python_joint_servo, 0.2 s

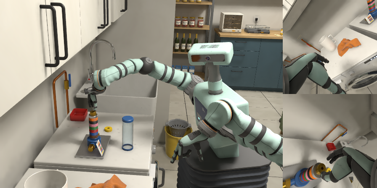R joints 126 30 -105 54 138 -125 156, 634 -125 226, 0 0 -100, 33 -94 0, 35, tips 13 17 104, 20 65 105, 5 65 105. L joints -42 85 87 121 131 -102 52, 336 449 267, 0 0 -100, -100 0 0, 61, tips 13 10 103, 13 -89 104, 5 -37 63. Torso joints 196. Base. Camera 642 1286 832, -16 -92 -36, -99 16 2
right.servo_j([2.193, 0.519, -1.839, 0.935, 2.406, -2.184, 2.718])
right.gripper.move(0.035)
right.move_thumb(0.013, 0.017, 0.104)
right.move_index(0.020, 0.065, 0.105)
right.move_middle(0.005, 0.065, 0.105)
left.servo_j([-0.734, 1.490, 1.513, 2.111, 2.286, -1.775, 0.916])
left.gripper.move(0.061)
left.move_thumb(0.013, 0.010, 0.103)
left.move_index(0.013, -0.089, 0.104)
left.move_middle(0.005, -0.037, 0.063)
torso.move(0.196)
base.move(0.000, 0.000, 0.000)

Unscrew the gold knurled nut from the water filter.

right.servo_j([2.174, 0.526, -1.843, 0.971, 2.380, -2.153, 2.733])
right.gripper.move(0.040)
right.move_thumb(0.013, 0.013, 0.104)
right.move_middle(0.005, 0.066, 0.106)
left.move_middle(0.005, -0.037, 0.062)
